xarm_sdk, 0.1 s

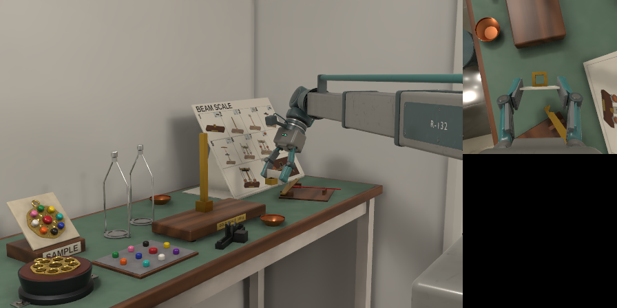R 760 -511 84, 10 53 -84, 98 -20 0, 55. Base. Camera -23 765 385, 58 -80 -16, -81 -59 0
arm.set_servo_cartesian([759.7, -510.7, 84.3, -179.9, -32.8, 78.7])
arm.set_gripper_position(486)
base.move(0.0, 0.0, 0.0)

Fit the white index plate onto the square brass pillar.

arm.set_servo_cartesian([764.8, -478.6, 120.3, -179.9, -32.8, 66.7])
arm.set_gripper_position(399)
base.move(-0.1, 0.0, 0.0)
